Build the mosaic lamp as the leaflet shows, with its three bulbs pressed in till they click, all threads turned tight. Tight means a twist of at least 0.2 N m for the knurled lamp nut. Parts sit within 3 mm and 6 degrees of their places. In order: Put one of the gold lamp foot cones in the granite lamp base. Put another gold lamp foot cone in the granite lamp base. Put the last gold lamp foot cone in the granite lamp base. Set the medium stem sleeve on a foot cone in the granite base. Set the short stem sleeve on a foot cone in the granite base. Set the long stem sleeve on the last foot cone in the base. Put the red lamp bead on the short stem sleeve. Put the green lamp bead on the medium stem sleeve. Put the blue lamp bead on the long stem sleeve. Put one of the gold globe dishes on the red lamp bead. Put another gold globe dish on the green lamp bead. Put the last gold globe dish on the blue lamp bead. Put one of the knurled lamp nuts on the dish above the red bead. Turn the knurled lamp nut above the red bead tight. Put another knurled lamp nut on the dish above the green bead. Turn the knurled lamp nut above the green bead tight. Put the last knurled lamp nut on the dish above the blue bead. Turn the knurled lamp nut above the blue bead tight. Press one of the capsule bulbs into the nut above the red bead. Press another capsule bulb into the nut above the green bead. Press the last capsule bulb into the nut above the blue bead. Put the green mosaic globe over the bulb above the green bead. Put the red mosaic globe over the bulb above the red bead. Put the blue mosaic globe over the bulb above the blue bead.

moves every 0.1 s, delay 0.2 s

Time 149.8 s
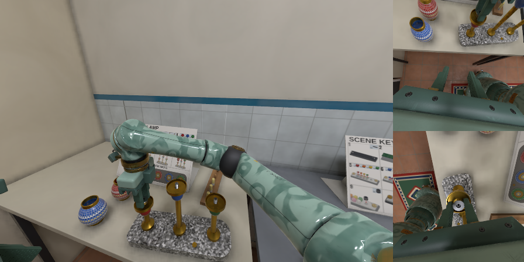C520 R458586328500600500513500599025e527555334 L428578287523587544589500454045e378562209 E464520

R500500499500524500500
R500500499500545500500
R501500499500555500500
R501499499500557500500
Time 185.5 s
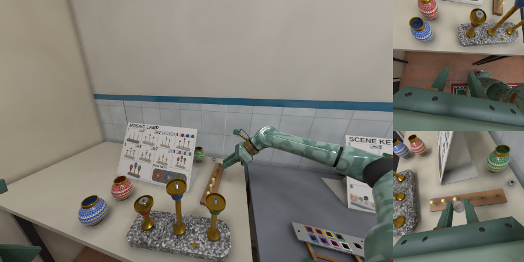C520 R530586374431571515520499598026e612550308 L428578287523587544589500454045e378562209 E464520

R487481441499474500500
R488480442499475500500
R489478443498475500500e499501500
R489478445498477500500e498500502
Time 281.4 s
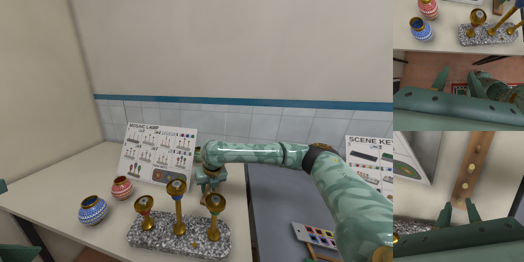C520 R512607358496597526598500518033e585552329 L428578287523587544589500454045e379563209 E464520

R500509499
R500503500500500500500
hold
hold
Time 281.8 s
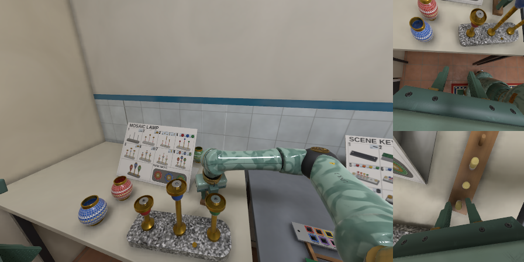C520 R512613358495597526598500519033e585554329 L428578287523587544589500454045e379563209 E464520

R501499499500500500467
hold
hold
hold
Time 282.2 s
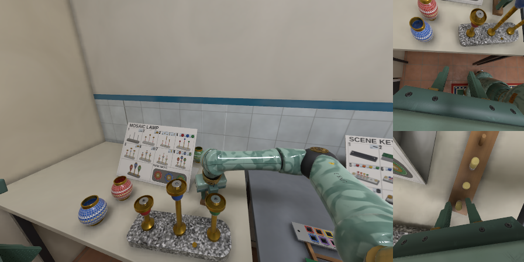C520 R512613358495597526598500518014e585554329 L428578287523587544589500454045e379563209 E464520

R500498500
R499489500500499500500
R498479499500498500500
R492468497500495500500e497486502
R485461496500491500500
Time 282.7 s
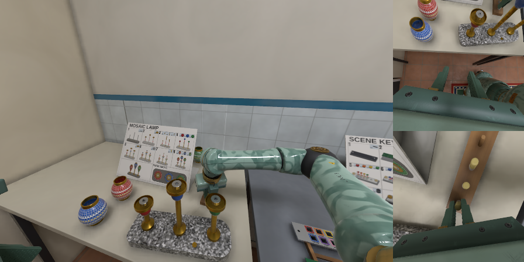C520 R511610358495597526598500519014e585553329 L428578287523587544589500454045e379563209 E464520

R475458493500487500500
R467459491500485500500
R461462488500483500500
R459466485500481500500
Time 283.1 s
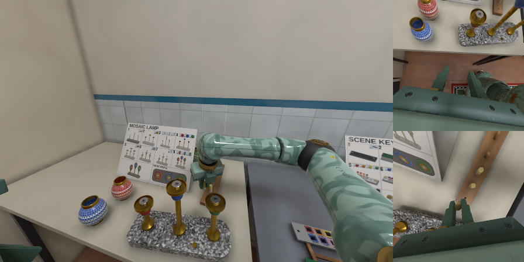C520 R503594356491596525594500534014e578546332 L428578287523587544589500454045e379563209 E464520

R458470480500479500500
R457475476500478500500
R457482470500478500500
R459488466500479501500
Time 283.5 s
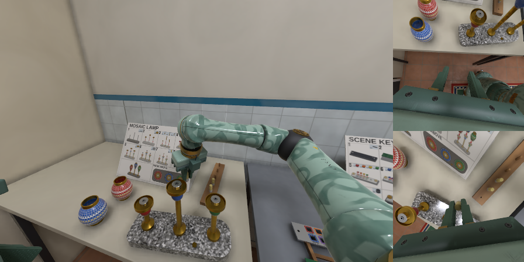C520 R486580349485597521580500560014e563540336 L428578287523587544589500454045e379563209 E464520

R463495463500482501500
R466500463500484501500e469497500
R473503469500489500500
R482503477499493500500
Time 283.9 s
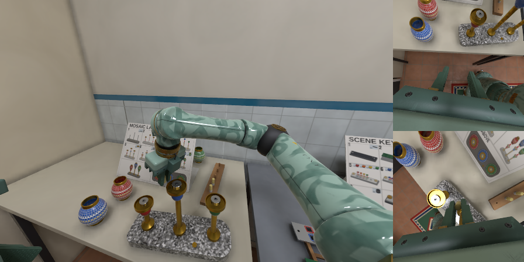C520 R469576334479597516560499580014e548538337 L428578287523587544589500454045e379563209 E464520

R491502487
hold
R500499499500500501500
hold
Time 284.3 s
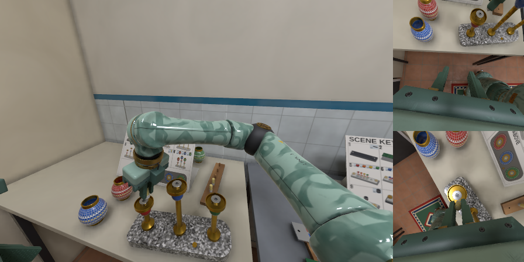C520 R462577326478597513552500585014e543538336 L428578287523587544589500454045e379563209 E464520

R500499500
R495501503
R490502505
R490504505
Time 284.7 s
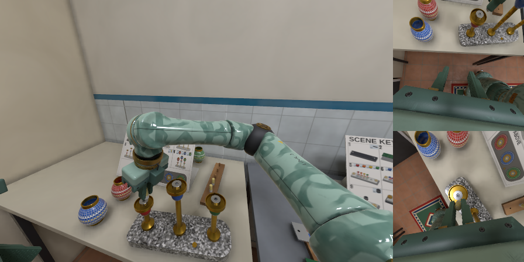C520 R462577326477596514552500585014e543538336 L428578287523587544589500454045e379563209 E464520

R494506503
R498508501
R500508499
R501505499
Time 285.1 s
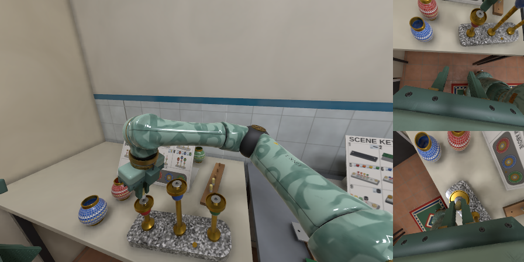C520 R458579328478597513552500585014e540540336 L428578287523587544589500454045e379563209 E464520

hold
hold
hold
R500503500
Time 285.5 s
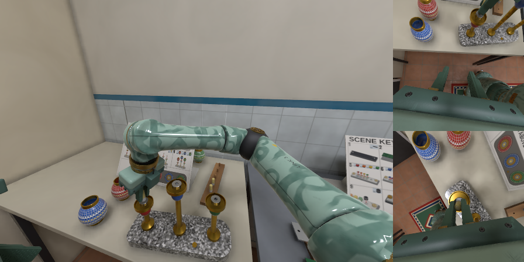C520 R458581328478596514552500585014e540541336 L428578287523587544589500454045e379563209 E464520

R500507499
R500510499
R501513499
hold
R500513499
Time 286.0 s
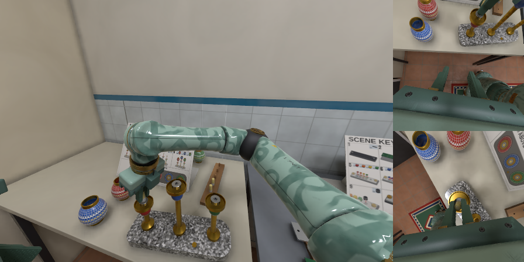C520 R458582328476596515552500585014e540543337 L428578287523587544589500454045e378563210 E464520

hold
hold
R500509499
R500504499
R500500499
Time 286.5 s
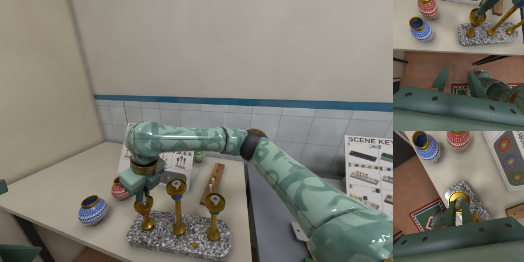C520 R458582328476596515552500585014e540542337 L428578287523587544589500454045e378563210 E464520

R500497499
R500496499
hold
hold
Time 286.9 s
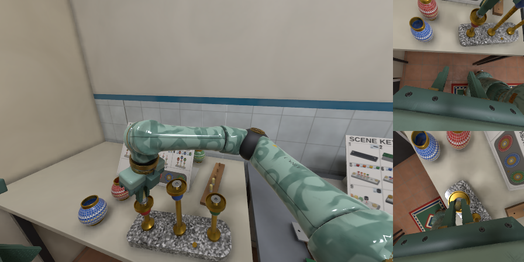C520 R458582328478597513552500585014e540542336 L428577286523587544589500454045e379563209 E464520

R500498499
R500499499500500500512
hold
hold
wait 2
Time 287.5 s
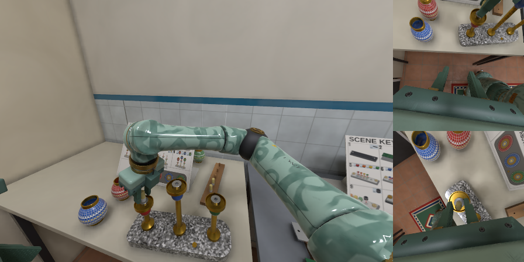C520 R458582328478597513552500585026e540542336 L428578287523587544589500454045e379563209 E464520

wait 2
R501489500
R501477500500501500508
R504470502500507499500
R509472507499515498500
